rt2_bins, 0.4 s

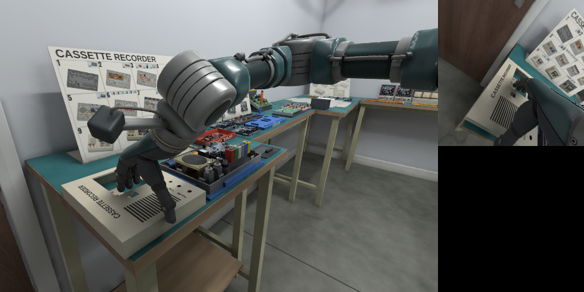R 481 128 35, 3 1 -100, 100 7 3, 96, tips 15 -19 119, 21 113 120, 4 114 121, -12 114 118, -28 112 97. Base. Camera 180 279 253, 62 -70 -34, -74 -67 3

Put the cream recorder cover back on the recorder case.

0 128 128 121 128 128 128 0 128 129 129 128 127 129 128 128 128 128 126 129 128 126 129 128 128 128
